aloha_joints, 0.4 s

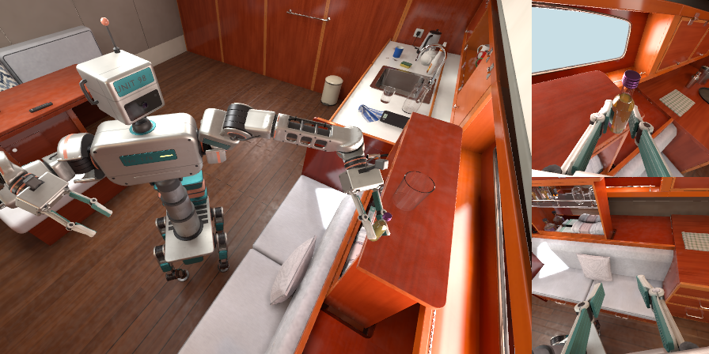R joints 97 49 -50 123 -103 90 -12, 448 -100 210, 37 69 -63, 91 -42 8, 60. L joints 140 8 114 72 -63 -75 118, 681 673 258, 89 3 -46, 3 -100 -1, 29. Torso joints 375. Camera 914 286 842, -63 17 -76, 23 97 3
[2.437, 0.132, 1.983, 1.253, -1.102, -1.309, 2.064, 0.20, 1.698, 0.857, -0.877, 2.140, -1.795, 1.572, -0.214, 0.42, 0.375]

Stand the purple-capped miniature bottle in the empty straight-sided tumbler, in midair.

[2.578, 0.133, 2.122, 1.393, -1.142, -1.557, 1.910, 0.13, 1.798, 0.565, -0.977, 1.963, -1.907, 1.555, -0.104, 0.42, 0.374]
